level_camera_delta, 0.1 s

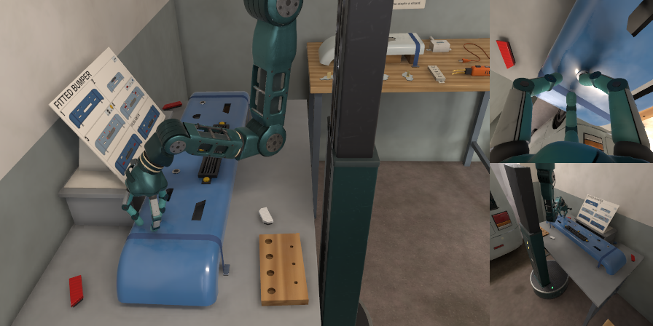R -278 710 809, -7 99 -13, 100 7 -1, 32, tips 0 -26 153, 20 12 150, -22 12 153. Base. Camera 845, -3 56 83, 100 6 0

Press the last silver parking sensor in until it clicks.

R500513499500500500503t500500500i503502503m500500500 B500500500
